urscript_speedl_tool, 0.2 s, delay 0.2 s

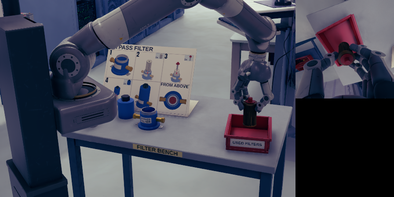R 360 622 1461, -5 100 4, -73 -6 68, 43, tips 0 -30 175, 30 23 177, 0 36 179, -30 23 176. Base. Camera 768, -1 37 93, 100 3 0

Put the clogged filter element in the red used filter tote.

speedl(in_tool([0.006, -0.008, 0.072, -0.08, -0.02, 0.00]), a=5)
rq_move(207)
set_thumb([0.000, 0.000, 0.000])
set_index([0.000, 0.000, 0.000])
set_middle([0.000, 0.000, 0.000])
set_ring([0.000, 0.000, 0.000])
set_base([0.000, 0.000, 0.00])
